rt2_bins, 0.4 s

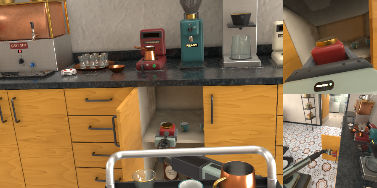R 602 -647 584, 0 -100 9, -100 0 0, 85. Camera 326 1142 1345, 22 -94 -28, -98 -21 -8

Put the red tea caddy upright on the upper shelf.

0 128 92 127 128 128 128 82
